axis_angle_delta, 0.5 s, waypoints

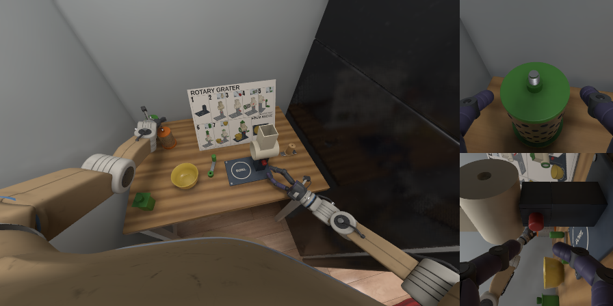R 415 -110 94, 56 83 2, -3 4 -100, 34, tips 0 -25 146, 0 25 146. L 632 516 86, 71 47 -52, 55 -84 0, 92, tips 0 55 146, 0 -54 147. Base. Camera 88 11 659, 57 9 -82, 15 -99 0

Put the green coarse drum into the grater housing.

right position: -2.4 3.9 7.7; rotation: 0.50 0.86 0.05 27.1; gripper: 9.5; thumb: 0.0 -3.1 0.0; index: 0.0 3.1 0.0
left position: 0.1 0.2 0.0; rotation: -0.74 0.24 -0.63 0.6; gripper: 6.0; thumb: 0.0 -1.0 0.0; index: 0.0 1.7 0.0
base: 0.0 0.0 0.0
